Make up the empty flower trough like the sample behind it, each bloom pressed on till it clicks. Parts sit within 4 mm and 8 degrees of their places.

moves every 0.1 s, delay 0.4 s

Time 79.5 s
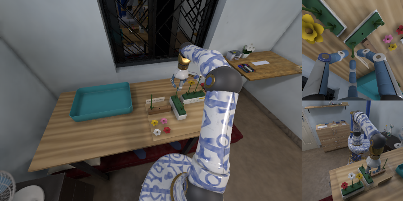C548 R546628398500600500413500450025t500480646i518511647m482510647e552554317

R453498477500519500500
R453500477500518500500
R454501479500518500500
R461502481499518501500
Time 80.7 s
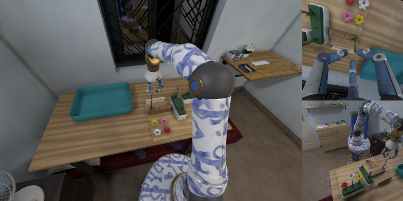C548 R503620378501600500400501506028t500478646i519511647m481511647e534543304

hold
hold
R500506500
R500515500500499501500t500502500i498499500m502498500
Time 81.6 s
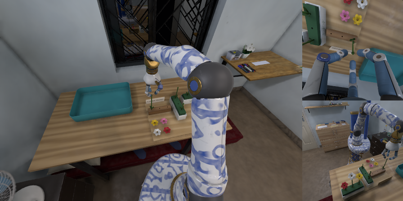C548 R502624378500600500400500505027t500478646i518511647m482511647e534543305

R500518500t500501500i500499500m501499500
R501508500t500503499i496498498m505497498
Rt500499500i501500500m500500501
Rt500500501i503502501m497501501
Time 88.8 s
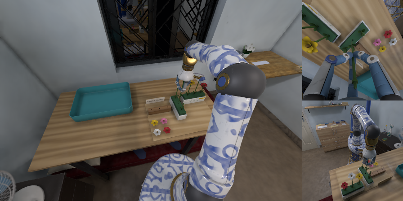C548 R549623385500600500411500454001t500492646i508504647m493504647e553545305

R502505499
R502505499
R501505499
R501505500
R500505500
R500505500
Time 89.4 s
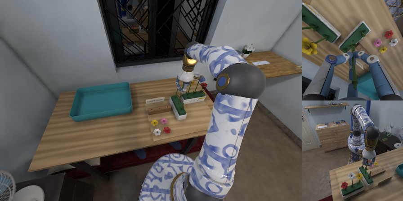C548 R550625385500600500411500454001t500492646i508504647m493504647e553545305

R500505500
R500506500
R500499500
hold
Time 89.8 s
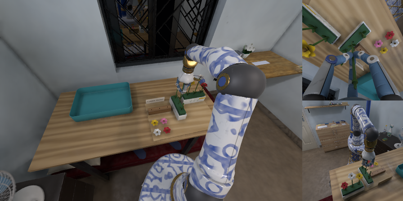C548 R550627385500600500411500454001t500492646i508504647m493504647e553545306

R500500500
hold
hold
hold
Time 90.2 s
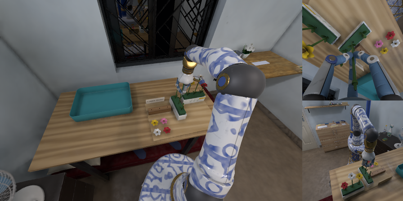C548 R550628385500600500411500454001t500492646i508504647m493504647e553545306

R499495500
R498490501
R498489501
R499491501
R499494500
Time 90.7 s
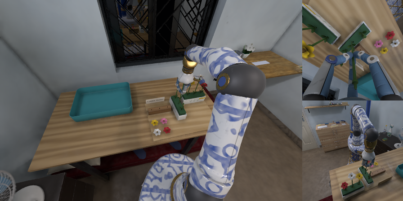C548 R550628385500600500411500454001t500492646i508504647m493504647e553545306

hold
hold
hold
hold
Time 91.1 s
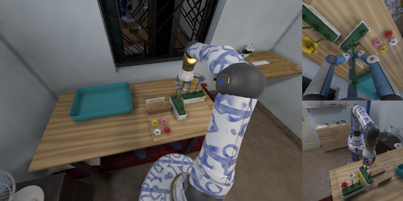C548 R550624385500600500411500454001t500492646i508504647m493504647e553545305

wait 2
R501501500
R502503500
R503504500
R503505500
R502505500
R502505500
R502505500
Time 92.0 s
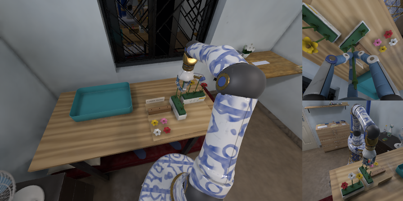C548 R550624385500600500411500454001t500492646i508504647m493504647e553545305

R501505500
R500505500
R500505500
R500506500
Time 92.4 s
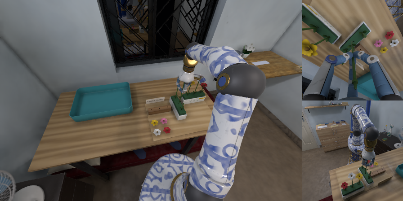C548 R551626385500600500411500454001t500492646i508504647m493504647e554545306

R500499500
hold
R500500500
hold
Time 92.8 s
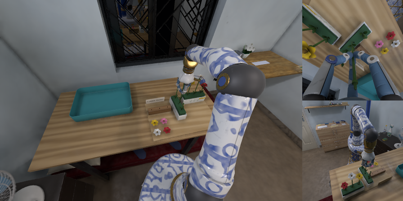C548 R551628386500600500411500454001t500492646i508504647m493504647e554545306

R500500500
hold
R500499500
R499494500
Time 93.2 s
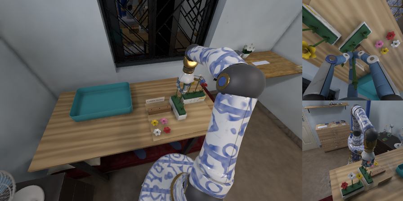C548 R551628385500600500411500454001t500492646i508504647m493504647e554545306

R498489501
R497489501
R498492501
hold
hold
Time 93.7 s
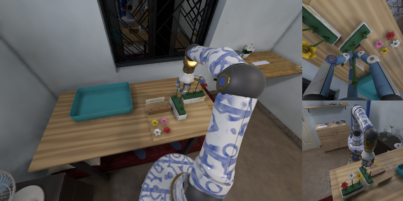C548 R551627385500600500411500454001t500492646i508504647m493504647e554545306

hold
hold
hold
R500499500
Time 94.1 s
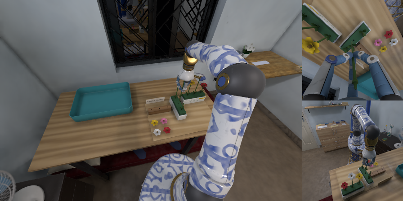C548 R550624386500600500411500454001t500492646i508504647m493504647e553545306

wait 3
R500502499500500501500
R500504499499500502500
R500505499498500502500
R500505499498500502500
R500505498
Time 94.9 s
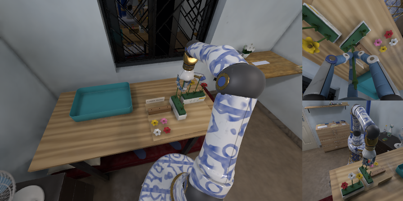C548 R550623386500600500411500454001t500492646i508504647m493504647e553545306

R500505498499500501500
R500505499499500501500
R500505500
R500506500
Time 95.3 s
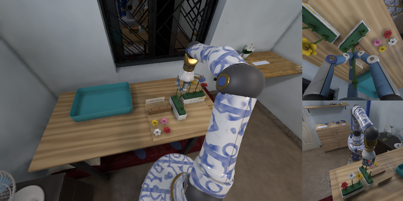C548 R550625385498600498411497454001t500492646i508504647m493504647e554546307

R500506500
R501505500
R501505500
R500506500
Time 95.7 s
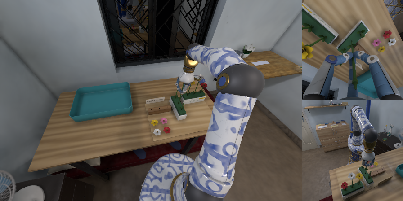C548 R550628385496600497411495454001t500492646i508504647m493504647e555546307

R500506500
R500505500
R500505500
R500505500
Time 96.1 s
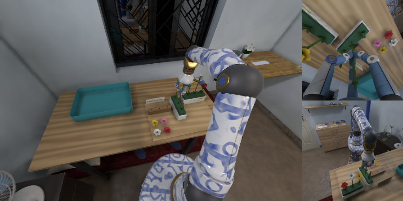C548 R550630385496600497411495454001t500492646i508504647m493504647e555547308

R500505500
R500505500
R500506500
R500506500
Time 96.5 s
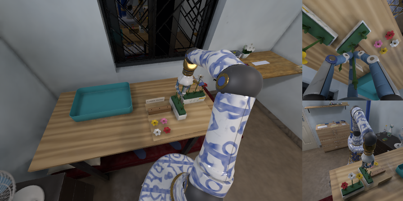C548 R550633385496600497411495454001t500492646i508504647m493504647e555547309

R500505500
R500505500
R500506500
hold
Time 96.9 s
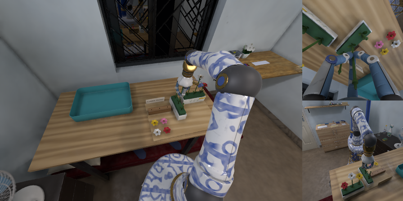C548 R550635385496600497411495454001t500492646i508504647m493504647e555548309

R500501500
hold
hold
R500501500t501507497m511496495
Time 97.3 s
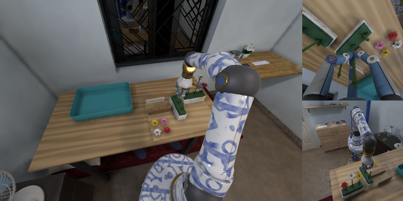C548 R550638385496600497411495454001t500492646i508504647m493504647e556548310

R500502500500500499500t500504498i491496495m507498497
Rt500501500i497499499m503499499
Rt500499500i501500500m500500499
Rt500499500i501500500m499501500
Rt500498500i501501500m499501500
Rt500497500i502501500m498501500
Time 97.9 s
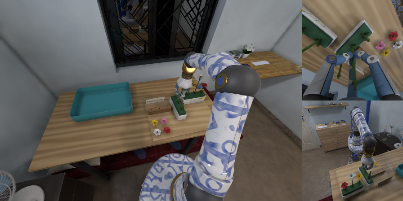C548 R550638385497600497411496454001t500492646i508505647m493504647e555548310

Rt500494499i505503499m494503499
Rt500491500i508505499m491505499
Ri506504499m493505500
hold
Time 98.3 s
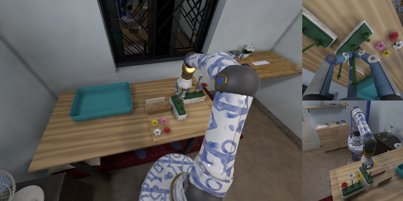C548 R550638385497600497411496454004t500490646i510505648m491505647e555549310

R500498500t500497500i502501500m498502500
R499490500
R499480500t500499500
R500467500
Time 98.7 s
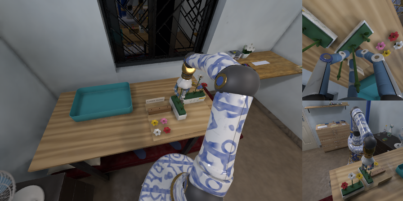C548 R550638385497600497411496454021t500482646i516509646m484509646e555549310

R500458500
R500455499
R500459496t500497500i503502500m497502500
R500475489500501500500t500491500i508505500m492504500
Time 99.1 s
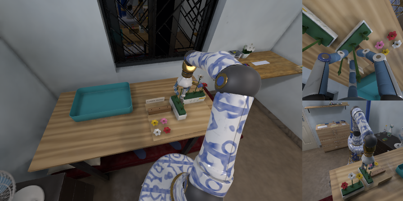C548 R550634385497600497411496454025t500479646i518510646m482511646e555548309

R500494481500502500500t500487500i512507500m488507500
R500509476500503500500
R500518473500504499500
R499525469501505499500t500498500m498501500
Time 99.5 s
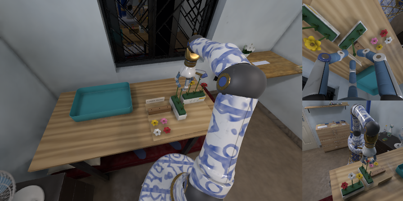C548 R550616385497600497411496454027t500478646i519511646m482511646e553545305

R497530467501505499500
R492535465501505499500
R487538465501505498500
R484536468500505499500
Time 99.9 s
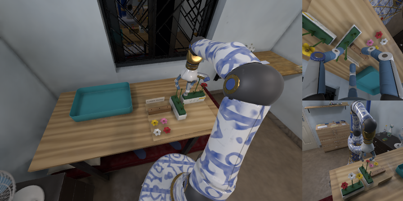C548 R550618375498600498409497458052t500466646i530517646m470517646e552539297

R483533472500504499500
R483530477500504500500
R482527479500505500500
R481526481500505500500
